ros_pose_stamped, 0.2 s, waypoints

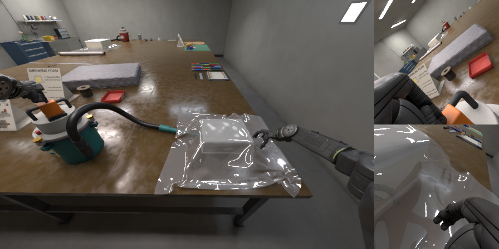R 630 -420 22, 1 28 -96, 100 0 1, 72, tips 13 -3 104, 20 81 105, 5 81 105, -9 34 56, -18 33 50. L 561 548 333, 31 17 -94, -81 -47 -35, 0, tips 18 -37 68, 14 -43 105, 5 -36 62, -8 -34 55, -19 -32 50. Base. Head 0 40. Camera 133 -4 573, 77 0 -64, 0 -100 0
right_pose: {position: {x: 0.6302, y: -0.4196, z: 0.0217}, orientation: {x: -0.700, y: -0.700, z: -0.101, w: 0.097}}
right_gripper: {position: 0.0719}
right_thumb: {thumb_x: 0.0126, thumb_y: -0.0032, thumb_z: 0.1042}
right_index: {index_x: 0.0201, index_y: 0.0813, index_z: 0.1054}
right_middle: {middle_x: 0.0048, middle_y: 0.0812, middle_z: 0.1049}
right_ring: {ring_x: -0.0087, ring_y: 0.0341, ring_z: 0.0555}
right_little: {little_x: -0.0181, little_y: 0.0326, little_z: 0.0497}
left_pose: {position: {x: 0.5606, y: 0.5477, z: 0.3330}, orientation: {x: -0.852, y: 0.493, z: -0.091, w: 0.152}}
left_gripper: {position: 0.0000}
left_thumb: {thumb_x: 0.0175, thumb_y: -0.0369, thumb_z: 0.0675}
left_index: {index_x: 0.0140, index_y: -0.0426, index_z: 0.1053}
left_middle: {middle_x: 0.0051, middle_y: -0.0365, middle_z: 0.0625}
left_ring: {ring_x: -0.0084, ring_y: -0.0337, ring_z: 0.0554}
left_little: {little_x: -0.0187, little_y: -0.0321, little_z: 0.0502}
base: {forward: 0.0000, left: 0.0000, turn_left: 0.000}
head: {pan: 0.001, tilt: 0.701}

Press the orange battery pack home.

right_pose: {position: {x: 0.6313, y: -0.4187, z: 0.0215}, orientation: {x: -0.700, y: -0.700, z: -0.099, w: 0.097}}
right_gripper: {position: 0.0720}
right_index: {index_x: 0.0201, index_y: 0.0814, index_z: 0.1054}
right_middle: {middle_x: 0.0048, middle_y: 0.0814, middle_z: 0.1049}
right_ring: {ring_x: -0.0087, ring_y: 0.0342, ring_z: 0.0548}
right_little: {little_x: -0.0177, little_y: 0.0325, little_z: 0.0491}
left_pose: {position: {x: 0.5622, y: 0.5491, z: 0.3115}, orientation: {x: -0.854, y: 0.494, z: -0.083, w: 0.143}}
left_thumb: {thumb_x: 0.0174, thumb_y: -0.0372, thumb_z: 0.0678}
left_index: {index_x: 0.0149, index_y: -0.0365, index_z: 0.1034}
left_middle: {middle_x: 0.0050, middle_y: -0.0367, middle_z: 0.0622}
left_ring: {ring_x: -0.0085, ring_y: -0.0338, ring_z: 0.0560}
left_little: {little_x: -0.0186, little_y: -0.0321, little_z: 0.0501}
base: {forward: 0.0000, left: 0.0001, turn_left: 0.000}
